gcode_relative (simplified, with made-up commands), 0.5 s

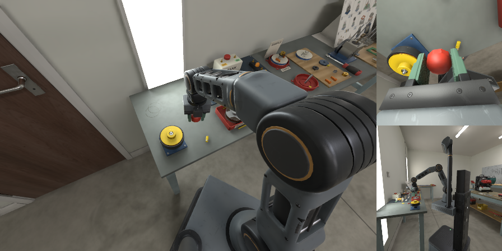R 336 338 126, 0 0 -100, 54 -84 0, 41. Base. Head 27 58. Camera 1 198 631, 47 24 -85, 46 -89 0

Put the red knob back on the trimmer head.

G91 G1 X-82.9 Y51.3 Z-2.9 A0.2 B0.0 C14.1 S31.5
